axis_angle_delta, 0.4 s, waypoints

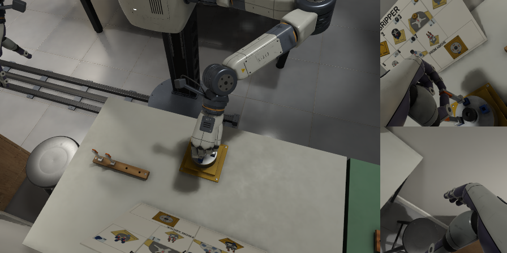R 541 -253 290, 0 0 -100, 100 0 0, 96, tips 15 -12 123, 21 106 124, 4 106 125, -13 107 122, -28 104 102. L 568 339 149, 8 0 -100, -100 0 -8, 0, tips 17 -35 106, 19 -54 108, 7 -43 65, -10 -41 58, -21 -39 53. Camera 850 448 834, -44 -21 -87, -32 94 -7

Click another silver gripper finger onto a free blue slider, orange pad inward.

right position: 0.0 0.0 0.0
left position: 0.0 0.0 -0.2; rotation: 0.90 -0.11 0.43 0.1; gripper: 0.0; thumb: 0.1 -0.5 -0.3; index: 0.1 0.7 -0.4; middle: 0.0 0.0 0.1; ring: 0.0 0.0 0.0; little: 0.1 0.0 0.0
